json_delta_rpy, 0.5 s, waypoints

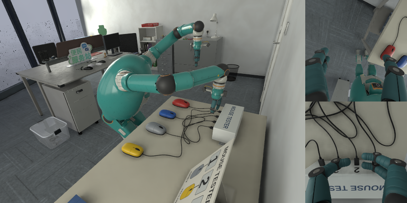R 597 -220 69, -5 0 -100, 30 95 -2, 23, tips 0 -21 130, 12 20 131, -12 19 130. L 479 165 237, 0 0 -100, 0 -100 0, 126, tips 0 75 145, 12 -74 147, -12 -74 147. Base. Camera 506 -1055 589, -26 83 -48, 96 26 -8

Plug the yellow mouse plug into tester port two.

{"right": {"position": {"x": -13.7, "y": 3.9, "z": 17.0}, "rotation": {"roll": -0.1, "pitch": 0.2, "yaw": 0.0}, "thumb": {"thumb_x": 0.0, "thumb_y": -0.8, "thumb_z": 0.4}, "index": {"index_x": 0.0, "index_y": 0.6, "index_z": 0.0}, "middle": {"middle_x": 0.0, "middle_y": 0.5, "middle_z": 0.2}}, "base": {"forward": -0.1, "left": 0.0, "turn_left": 0.0}}
